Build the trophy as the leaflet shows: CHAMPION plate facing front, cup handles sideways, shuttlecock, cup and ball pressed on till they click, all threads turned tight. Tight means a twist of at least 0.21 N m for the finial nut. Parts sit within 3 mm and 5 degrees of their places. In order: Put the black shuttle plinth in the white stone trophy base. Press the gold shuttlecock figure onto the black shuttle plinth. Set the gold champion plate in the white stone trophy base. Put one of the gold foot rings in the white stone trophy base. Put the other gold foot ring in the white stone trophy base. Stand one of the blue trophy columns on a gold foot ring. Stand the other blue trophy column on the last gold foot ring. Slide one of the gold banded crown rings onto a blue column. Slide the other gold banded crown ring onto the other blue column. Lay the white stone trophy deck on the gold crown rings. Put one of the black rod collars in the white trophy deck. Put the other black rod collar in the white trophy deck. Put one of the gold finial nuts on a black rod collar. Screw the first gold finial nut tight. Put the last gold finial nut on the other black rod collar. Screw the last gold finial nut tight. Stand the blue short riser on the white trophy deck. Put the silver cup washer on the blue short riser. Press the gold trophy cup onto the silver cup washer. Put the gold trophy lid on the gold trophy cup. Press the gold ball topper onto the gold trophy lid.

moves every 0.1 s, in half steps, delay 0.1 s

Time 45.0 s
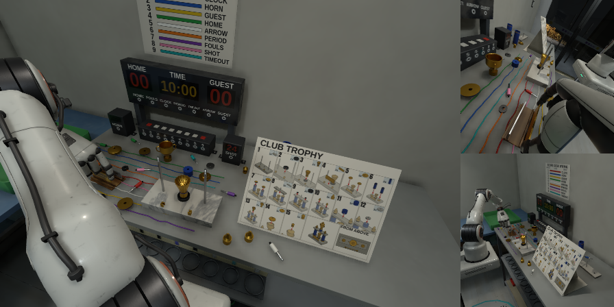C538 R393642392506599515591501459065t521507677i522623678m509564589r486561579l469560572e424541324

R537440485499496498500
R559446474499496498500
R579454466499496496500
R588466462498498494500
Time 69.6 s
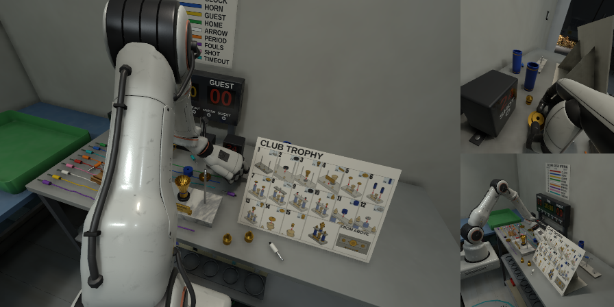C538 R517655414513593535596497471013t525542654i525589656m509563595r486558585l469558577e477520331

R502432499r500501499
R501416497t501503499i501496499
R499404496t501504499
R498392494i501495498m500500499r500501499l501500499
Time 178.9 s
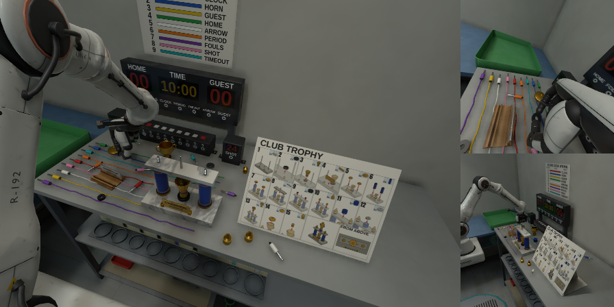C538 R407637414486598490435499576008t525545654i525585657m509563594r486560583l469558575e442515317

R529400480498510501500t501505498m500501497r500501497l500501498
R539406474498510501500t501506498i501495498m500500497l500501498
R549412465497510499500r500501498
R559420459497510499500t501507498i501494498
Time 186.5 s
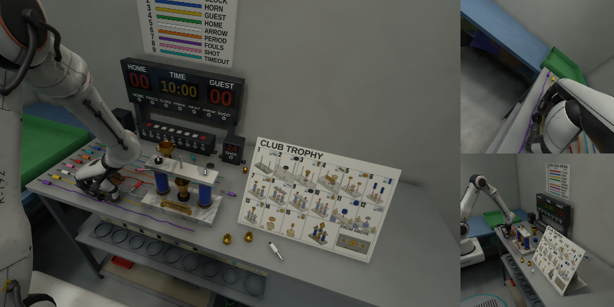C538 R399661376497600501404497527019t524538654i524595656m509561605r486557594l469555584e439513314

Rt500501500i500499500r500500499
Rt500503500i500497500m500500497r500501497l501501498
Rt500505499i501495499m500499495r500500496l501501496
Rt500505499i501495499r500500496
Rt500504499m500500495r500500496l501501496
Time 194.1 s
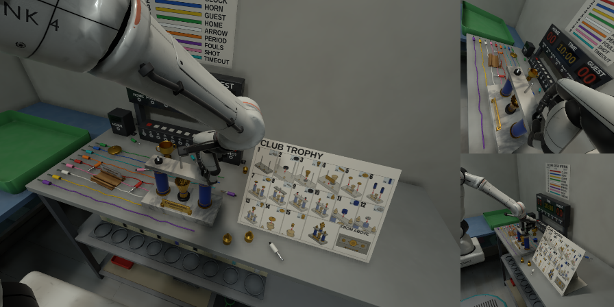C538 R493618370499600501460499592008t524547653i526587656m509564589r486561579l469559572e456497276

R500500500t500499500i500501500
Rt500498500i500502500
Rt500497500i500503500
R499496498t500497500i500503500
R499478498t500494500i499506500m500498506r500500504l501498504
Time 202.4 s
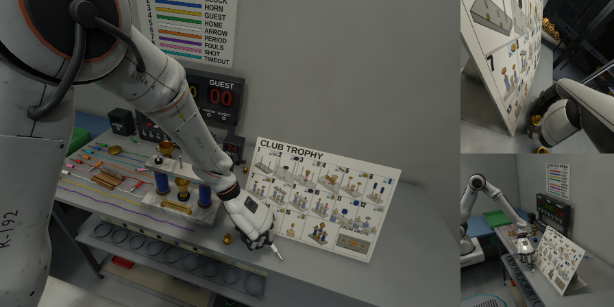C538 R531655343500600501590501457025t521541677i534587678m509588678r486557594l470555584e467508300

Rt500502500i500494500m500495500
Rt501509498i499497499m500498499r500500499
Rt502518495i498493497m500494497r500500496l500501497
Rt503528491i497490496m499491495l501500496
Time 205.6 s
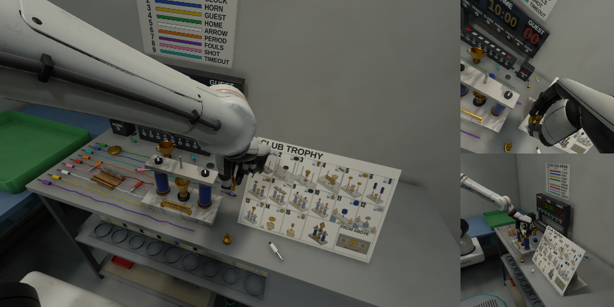C538 R511604352502600499535501594016t521545677i534581678m509584678r485561579l469560572e437495255

R457476522500452504500
R455478522500452506500
R455482522500454506500
R452484521500452504500
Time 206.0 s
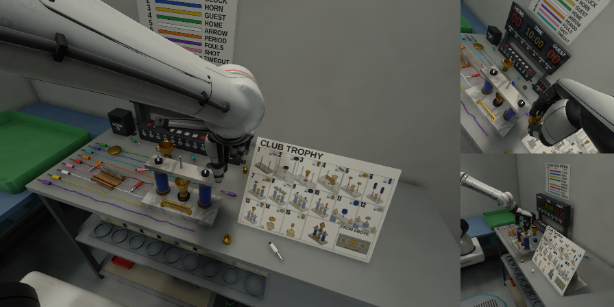C538 R502599357502600499500501600016t521545677i534581678m509584678r485561579l469560572e439494256

R452484521500452504500
R453488523500454504500
R453488523500454504500
R453490523500452504500
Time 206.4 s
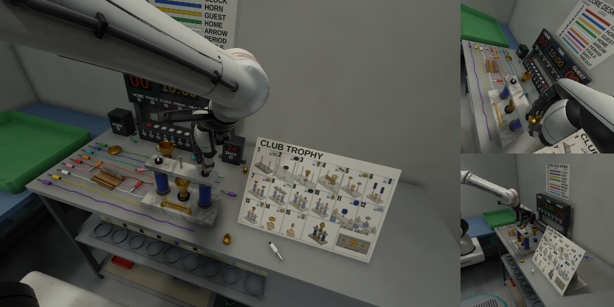C538 R492596362502600500464501593016t521545677i534581678m509584678r485561579l469560572e443494261

R453492523498454505500
R452494521498452505500
R452494521500454504500
R451494522500454504500
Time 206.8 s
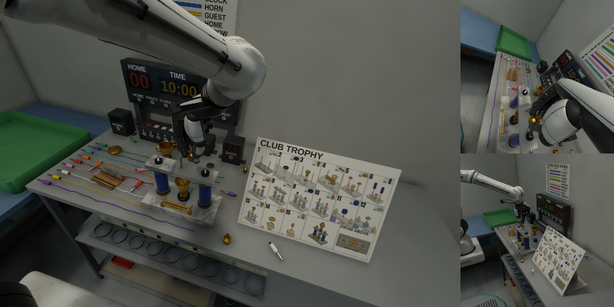C538 R482594367502600500433501574016t521545677i534581678m509584678r485561579l469560572e448495268

R451494522497452503500
R453496523497452503500
R451498524499454503500
R451498522499454503500
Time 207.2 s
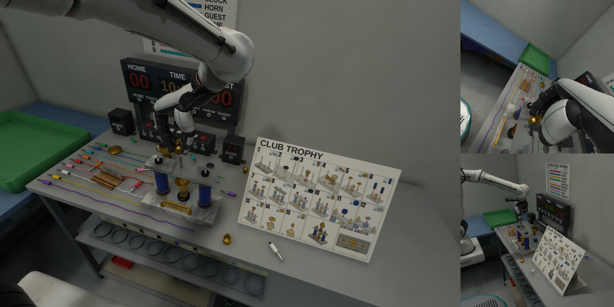C538 R472592372502600500411502545016t521545677i534581678m509584678r485561579l469560572e453497277

R452498521497454503500
R454502520497454503500
R454506520499454503500
R458514519499454503500
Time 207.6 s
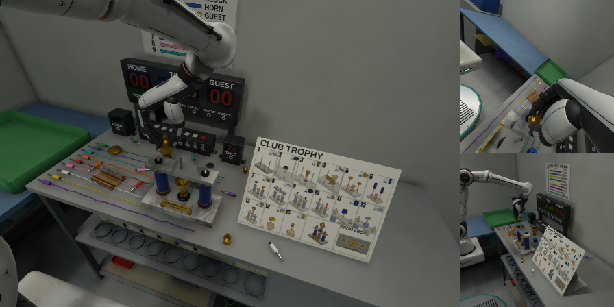C538 R461593377501600500401501510016t521545677i534581678m509584678r485561579l469560572e455500288

R464524517498456501500
R480534508498470501500
R492538501498484501500
R499524498501494502500
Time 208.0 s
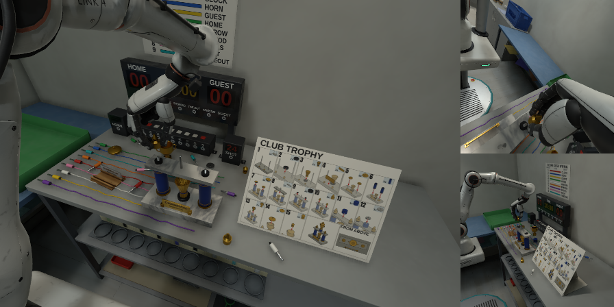C538 R454598381501600500402501479016t521545677i534581678m509584678r485561579l469560572e455504298

hold
R500498496
hold
R501500497
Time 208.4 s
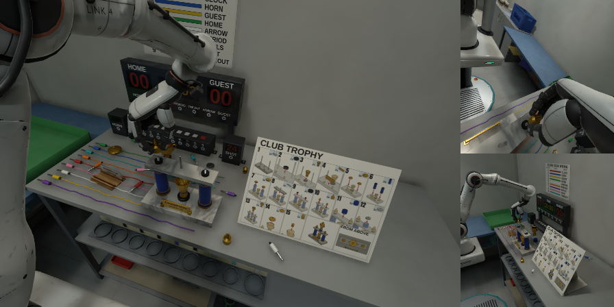C538 R453601381500600501403500476016t521545677i534581678m509584678r485561579l469560572e455505300

R501508497
R502516495498500501500
R502516495t502525492m499487494
R500514496
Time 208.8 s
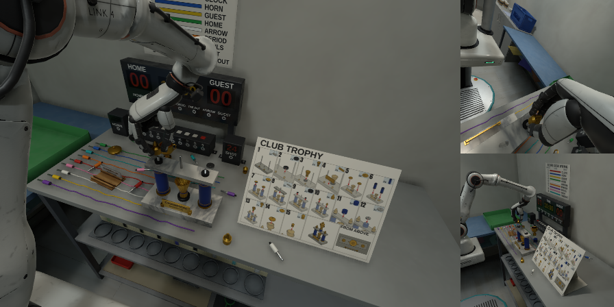C538 R454603381500600500403500476016t521545677i534581678m509584678r485561579l469560572e455505301

R500514496
R501516497
R499518498
R499518498
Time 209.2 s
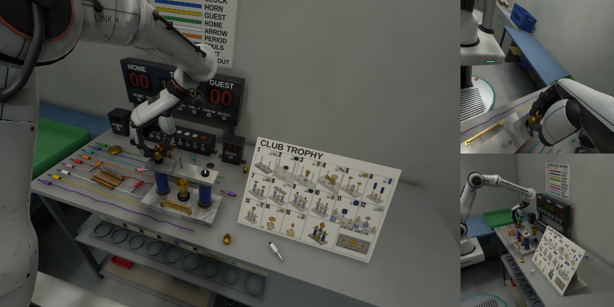C538 R454607380500600499403500476016t521545677i534581678m509584678r485561579l469560572e456506302

R501512497
hold
hold
R499502498500530500500
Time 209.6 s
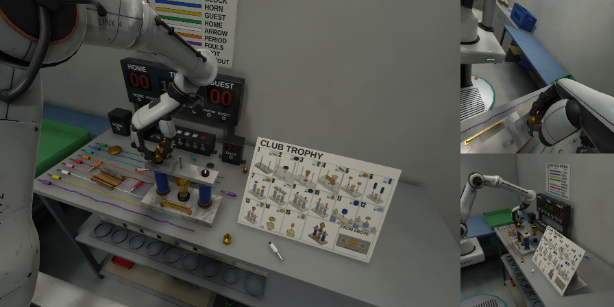C538 R454609380500600500403500476016t521545677i534581678m508583677r485561579l469560572e456506302

R499502498500560500500t502522493i497489496m500490495
R499502498503570501500t502521494i497490497m500491496
R499502498503570501500t502519495i498491497
R499502498502570499500m500492497
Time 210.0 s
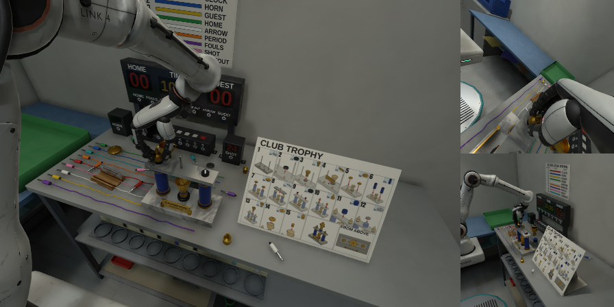C538 R454609381500600499401500511017t521544677i534581678m509583677r485561579l469560572e455503295

R499504498504570499500t501518495
R501502497504570499500i498492497
R501502497504570499500
R501504497504568499500
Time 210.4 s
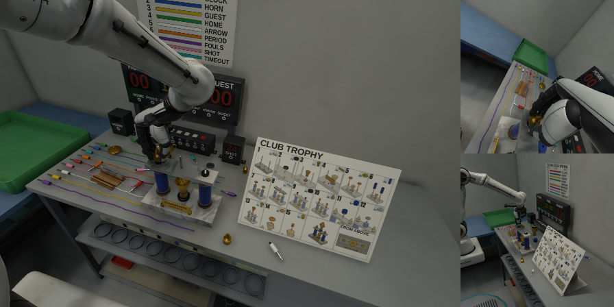C538 R454609381499600499421500561017t521544677i534581678m509583677r485561579l469560572e451497281

R501504497504568499500t502517496m499492497
R501502497502562499500
R501504497501556497500
R501504497501550497500
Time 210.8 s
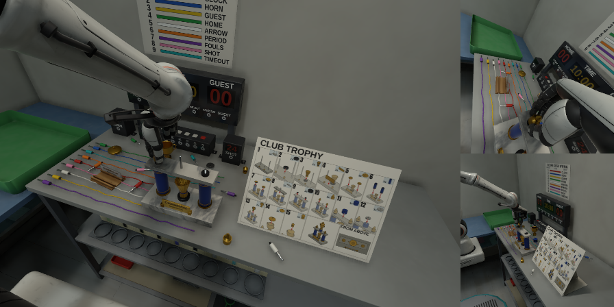C538 R454609381499600499459500591017t521544677i534581678m509583677r485561579l469560572e445495268

R501504497501538497500
R501504497502532499500
R501504497502530499500
R501504497501528497500
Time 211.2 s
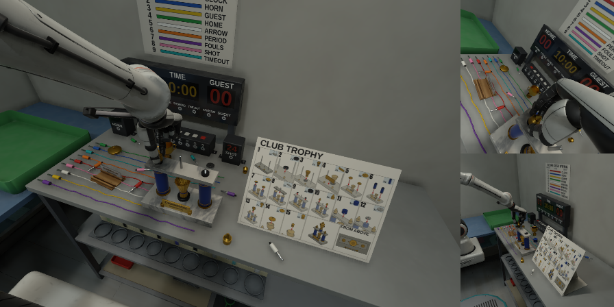C538 R454609381499600500491500600017t521544677i534581678m509583677r485561579l469560572e443494261

R501504497499528498500
R501504497499528498500
R501504497499526498500
R501504497500526500500
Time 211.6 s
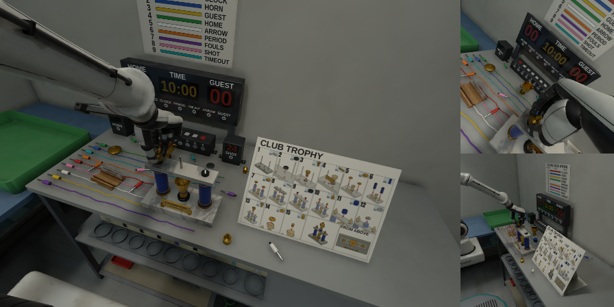C538 R454609381499600500513500599017t521544677i534581678m509584678r485561579l469560572e442494259

R501504497500526500500
R501504497499530498500
R501504497499534498500
R502504499499538498500
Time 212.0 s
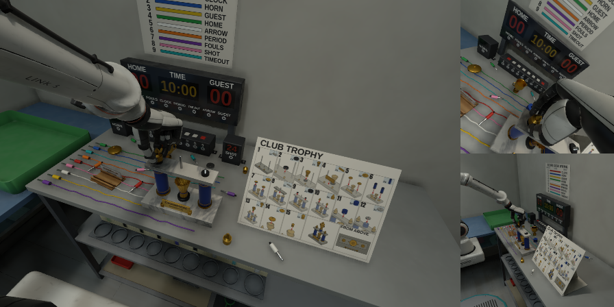C538 R454609381499600500533500594017t521544677i534581678m509584678r485561579l469560572e442494258

R502504499499540498500
R501504497499550498500
R504504499499562498500
R504504499499568498500
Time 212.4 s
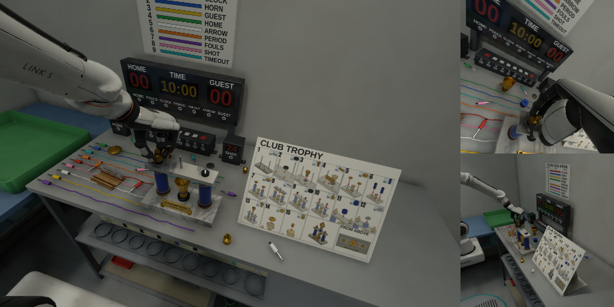C538 R454609381499600501561500579017t521544677i534581678m509584678r485561579l469560572e442494261

R504504499499570498500
R504504499497570499500
R504504499497570499500
R503504497498570501500
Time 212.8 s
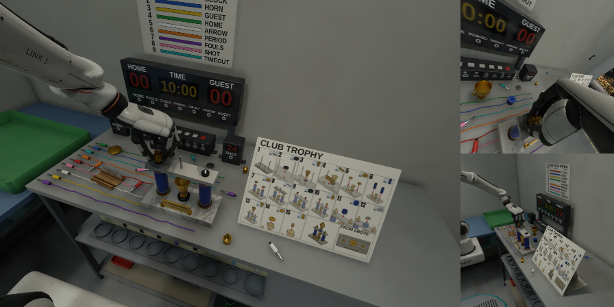C538 R454610381499600501593500538017t521544677i534581678m509583678r485561579l469560572e440495274

R503504497498572501500
R503504497497572499500
R501504497497566499500
R501504497498544501500
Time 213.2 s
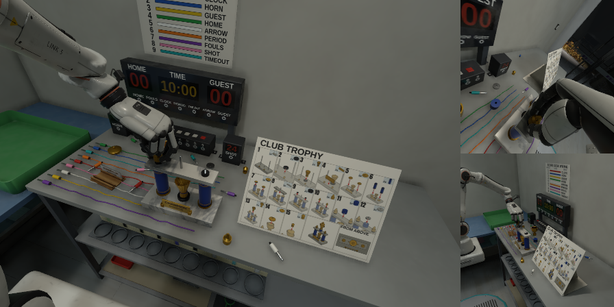C538 R454610381500600501599500485017t521544677i534581678m509583678r485561579l469560572e437499289

R503504497498518501500
hold
hold
R501502497t502510497i499495498m500495498
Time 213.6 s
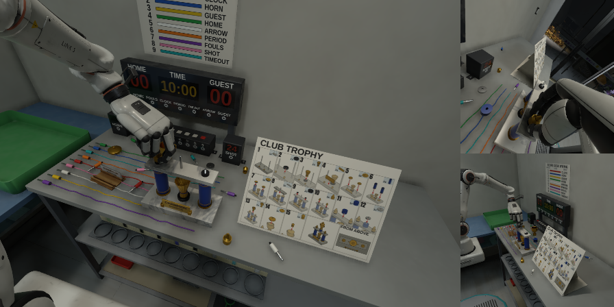C538 R454610381500600501594501465017t521544677i534581678m509583678r485561579l469560572e437502294

Rt500502500i500499500m500499500
R501502497500492500500t500499500i500501500m500501500
R501502497500478500500t500499500i500502500m500501500
R501502497500454500500t500498500i500502500m500502500
R500500496500432500500t500498500i500502500m500503500
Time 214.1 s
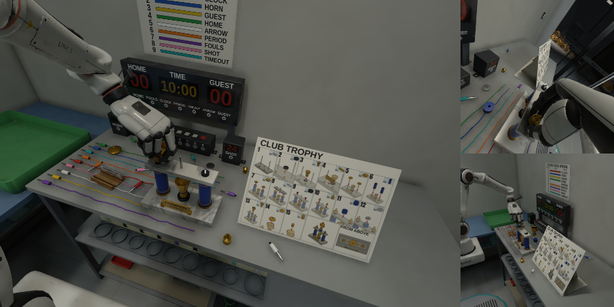C538 R454610381500600500597500477021t521542677i534583678m509585678r485561579l469560572e437501293

R500496496500420500500t500494500i500509500m500508500r500498503l501498503
R500496496502420499500t500495499i500510500r500499505l500498504
R502496495503420501500t501499499i499508500r501495507l501497508
R502496495503418501500t501503500i499502500m500501500r500498508l500499505
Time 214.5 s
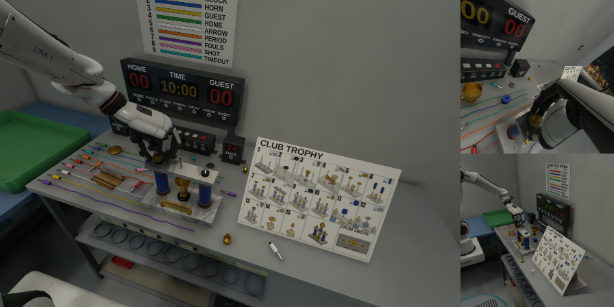C538 R454611380500600499594500535035t521537677i534592678m509593678r485559583l469558576e439496278

R502496495503420501500r500500506
R500496496503424501500t500502500r500501505l501500502
R501496497503438501500r500500503l501500502
R503496497503456501500r500500503l501500502
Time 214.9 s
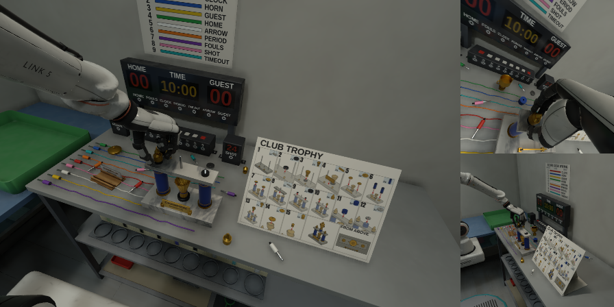C538 R454610380500600499558501582032t521540677i533593678m509593678r486558591l469557581e442494262

R504496499503464501500r500500502l500500502
R504496499503466501500
R502496499503468501500l501499502
R502496499501470502500
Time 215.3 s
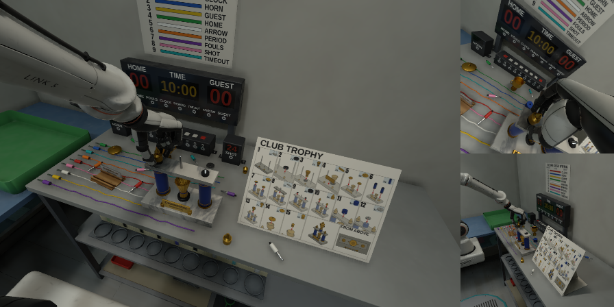C538 R454610380500600500532500595032t521540677i533593678m509593678r486558593l469557583e442494258

R504498499501474502500
R504498499501474502500
R502500499500474500500
R502498499500474500500
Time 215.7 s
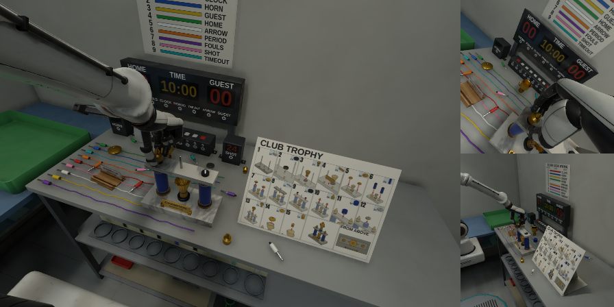C538 R455610380500600500511500599032t521540677i533593678m509593678r486557594l470556584e442494258

R502498499501474502500
R502498499501470502500
R502500499501468502500
R500500500501466502500
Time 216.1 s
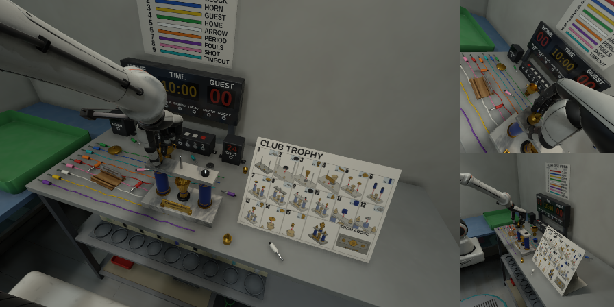C538 R455610380500600500489500599032t521540677i533593678m509593678r486557594l470556584e442494260

R500498500501466502500
R502498499500460500500
R501498497498450501500
R502498499498442501500
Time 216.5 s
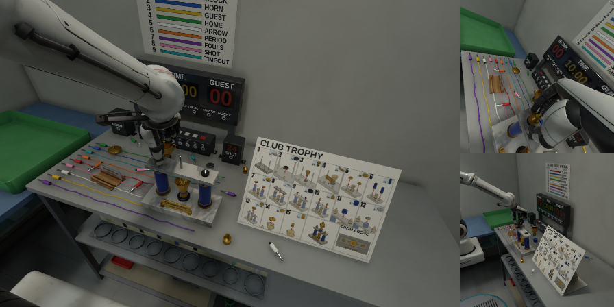C538 R455610380501600501461500592032t521540677i533593678m509593678r486557594l470556584e444494265

R502500499499432503500
R502502499499424503500
R502502499498420501500
R502500499496422501500t500502500i500498500m500498500
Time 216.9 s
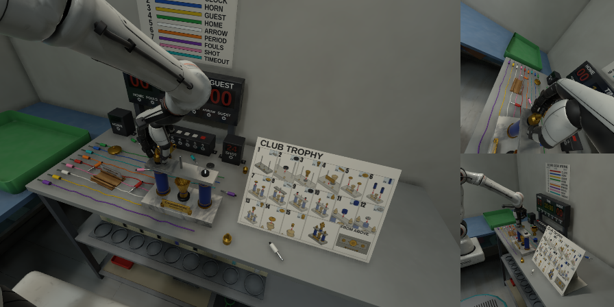C538 R454609381501600502419499558032t521540677i533593678m509593678r486557594l470556584e450496278

R502500499496444501500t500505500i500495500m500495500
R503502497496468501500
R500500496496486500500t500505500i500495500m500495500
Rt500504500i500495500m500495500
